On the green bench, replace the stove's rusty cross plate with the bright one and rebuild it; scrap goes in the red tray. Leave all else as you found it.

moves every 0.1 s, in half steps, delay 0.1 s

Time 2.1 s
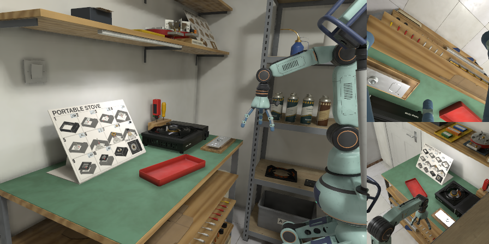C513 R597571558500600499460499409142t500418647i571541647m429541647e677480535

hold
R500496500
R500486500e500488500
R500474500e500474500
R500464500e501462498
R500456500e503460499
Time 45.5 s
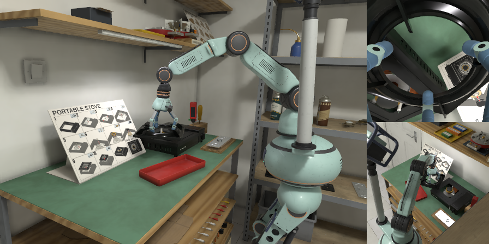C513 R475574535495600500400495506100t500442646i550529648m450529648e557474538

Rm458525481
B500502500
B500504500
B500505500
B500506500
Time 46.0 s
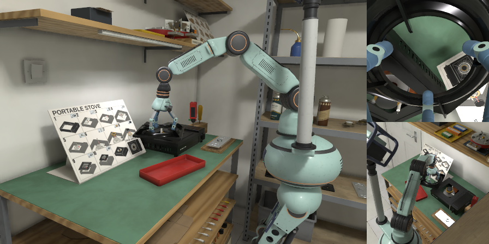C513 R474574534495600500400495506100t500442646i550529648m450529648e556474536

B500508500
B500509500
B500510500
B500510500
B500510500
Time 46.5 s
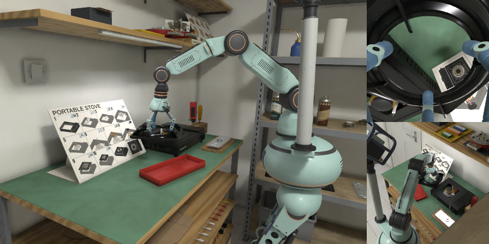C513 R472574530495600500400495506100t500442646i550529648m450529648e554474533

B500510500
B500510500
Rm457524481 B500509500
B500508500
B500507500
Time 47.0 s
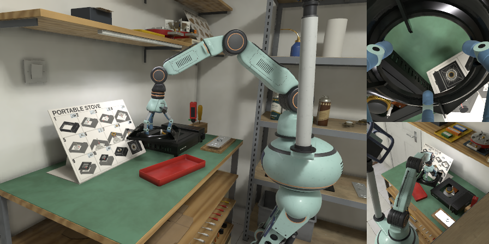C513 R470574525495600500400495506100t500442646i550529648m450529648e552474528

B500506500
B500505500
B500504500
hold
Rm458525481
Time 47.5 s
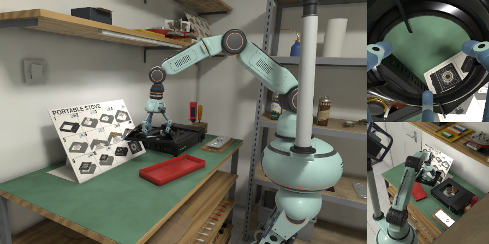C513 R468574523495600500400495506100t500442646i550529648m450529648e550474526

B500501500
B500503500
B500505500
B500506500
B500507500
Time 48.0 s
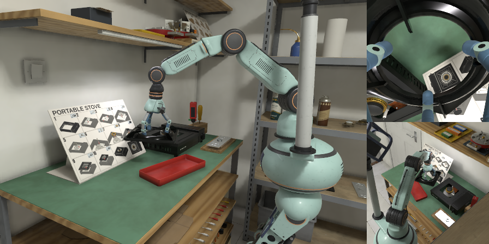C513 R468574521495600500400495506100t500442646i550529648m450529648e550474525

B500509500
B500510500
Rt500466491 B500510500
B500510500
B500510500
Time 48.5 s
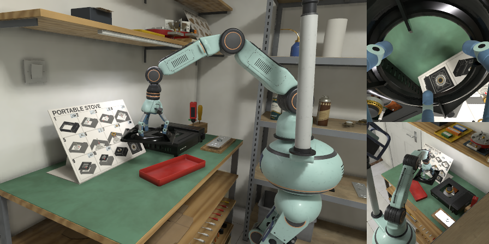C513 R465574517495600500400495506100t500442646i550529648m450529648e548474520

B500510500
B500509500
B500509500
B500508500
B500507500
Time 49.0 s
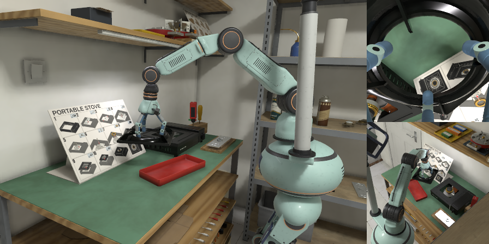C513 R463574513495600500400495506100t500442646i550529648m450529648e545474516

B500506500
B500504500
B500502500
hold
B500501500
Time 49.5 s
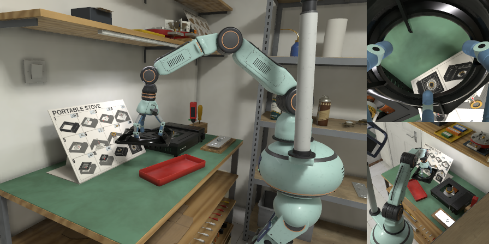C513 R462574511495600500400495506100t500442646i550529648m450529648e544474513

B500502500
B500504500
B500506500
B500507500
B499508500
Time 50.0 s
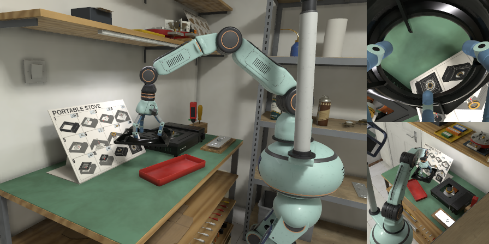C513 R461574509495600500400495506100t500442646i550529648m450529648e543474512

B499509500
B500509500
B500510500
B500510500
B500510500
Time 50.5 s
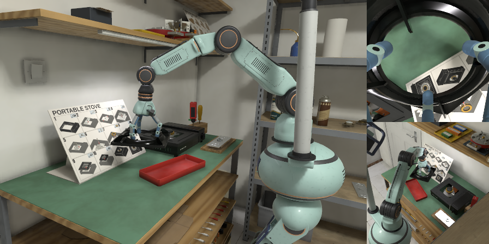C513 R458574504495600500400495506100t500442646i550529648m450529648e541474508

B500510500
B500509500
B500508500
B500507500
B500506500
